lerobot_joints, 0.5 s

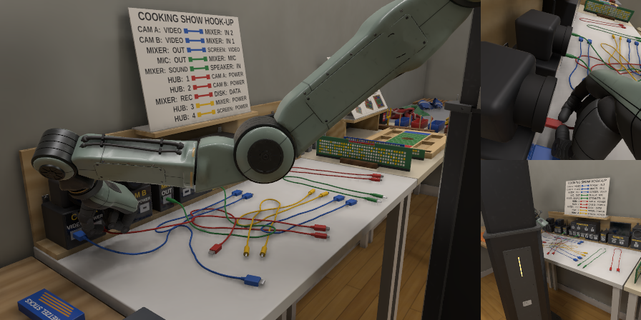R joints 19 42 54 -37 -106 138, 629 -344 41, 21 -31 -93, -91 -40 -8, 0, tips 19 43 128, 24 68 132, 8 54 75, -13 52 68. Torso joints 644. Base. Camera 624 500 426, -34 -90 -27, -94 35 -1
{"j1.pos": 19.0, "j2.pos": 41.6, "j3.pos": 53.9, "j4.pos": -37.3, "j5.pos": -105.9, "j6.pos": 138.0, "grip.pos": 0, "thumb_x.pos": 19.4, "thumb_y.pos": 43.5, "thumb_z.pos": 128.4, "index_x.pos": 24.4, "index_y.pos": 68.3, "index_z.pos": 131.8, "middle_x.pos": 8.3, "middle_y.pos": 54.4, "middle_z.pos": 75.3, "ring_x.pos": -13.4, "ring_y.pos": 51.9, "ring_z.pos": 67.6, "t1.pos": 643.5, "forward.pos": 0.0, "left.pos": 0.0, "turn_left.pos": 0.0}

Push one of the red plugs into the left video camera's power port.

{"j1.pos": 19.6, "j2.pos": 43.8, "j3.pos": 50.1, "j4.pos": -36.5, "j5.pos": -104.8, "j6.pos": 139.6, "grip.pos": 0, "thumb_x.pos": 25.7, "thumb_y.pos": 65.6, "thumb_z.pos": 114.7, "index_x.pos": 29.4, "index_y.pos": 45.1, "index_z.pos": 115.6, "middle_x.pos": 8.3, "middle_y.pos": 53.9, "middle_z.pos": 75.9, "ring_x.pos": -13.4, "ring_y.pos": 51.9, "ring_z.pos": 67.6, "t1.pos": 643.5, "forward.pos": 0.1, "left.pos": 0.0, "turn_left.pos": 0.0}
